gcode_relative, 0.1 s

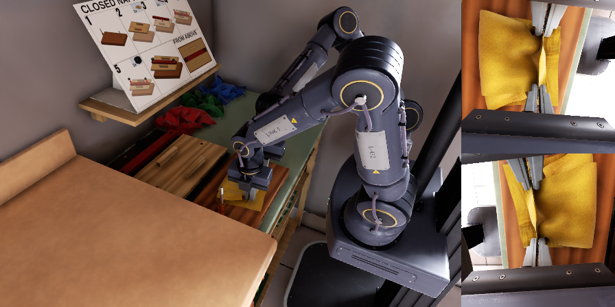R 390 109 47, -1 14 -99, 100 6 0, 2. L 383 213 46, 0 -15 -99, -100 -7 1, 3. Base. Camera 161 797 680, 35 -71 -61, -89 -45 1

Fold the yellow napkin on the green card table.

T1 G91 G1 X0.0 Y0.0 Z0.0 A0.0 B0.0 C0.0 S2.7
T2 G91 G1 X0.0 Y0.0 Z0.0 A0.0 B0.0 C0.0 S1.7
